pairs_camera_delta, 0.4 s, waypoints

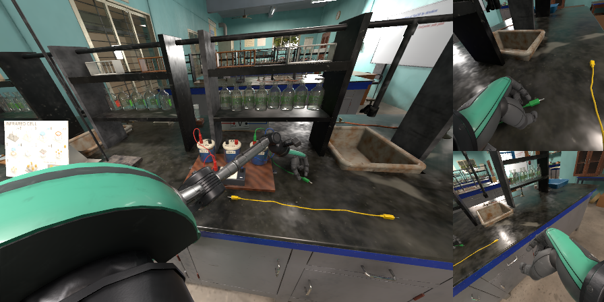R 513 227 69, -25 27 93, 90 -28 33, 16, tips 15 25 124, 15 69 126, 7 44 74, -10 40 66, -21 39 59. L 328 105 654, 29 95 12, -86 31 -41, 16, tips 15 -25 124, 15 -69 126, 6 -44 74, -10 -40 66, -22 -39 60. Base. Head 49 29. Camera 485, -6 -85 -53

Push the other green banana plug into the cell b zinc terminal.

R: position x=+0 y=+0 z=+0 grip=-1 thumb thumb_x=+0 thumb_y=+0 thumb_z=+0 index index_x=+0 index_y=+0 index_z=+0 middle middle_x=+0 middle_y=+0 middle_z=+0 ring ring_x=+0 ring_y=+0 ring_z=+1 little little_x=+1 little_y=+0 little_z=-1 | L: position x=+8 y=+5 z=+3 rotation rx=+0.1 ry=+0.0 rz=-0.1 thumb thumb_x=+0 thumb_y=+1 thumb_z=+0 index index_x=+1 index_y=+1 index_z=+0 middle middle_x=+0 middle_y=+0 middle_z=+0 ring ring_x=+0 ring_y=+0 ring_z=+0 little little_x=+0 little_y=+0 little_z=-1 | base forward=+0 left=+0 turn_left=+0.0
